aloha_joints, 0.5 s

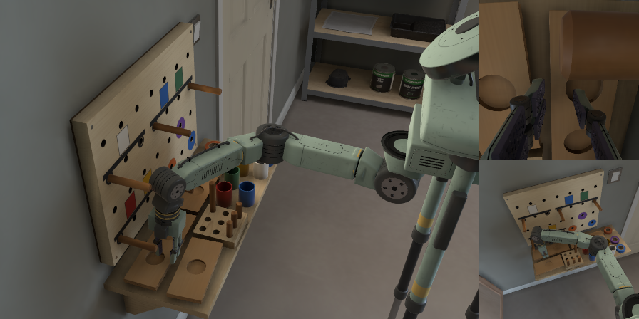R joints 8 92 -83 74 85 -95 -25, 783 298 60, 8 0 -100, 100 1 8, 34. Torso joints 568. Base. Camera 311 1156 1100, 24 -76 -60, -95 -31 2
[0.135, 1.597, -1.449, 1.290, 1.486, -1.666, -0.435, 0.28, 0.568, 0.000, 0.000, 0.000]

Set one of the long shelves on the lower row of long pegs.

[0.141, 1.571, -1.480, 1.304, 1.464, -1.625, -0.426, 0.28, 0.572, 0.000, 0.000, 0.000]
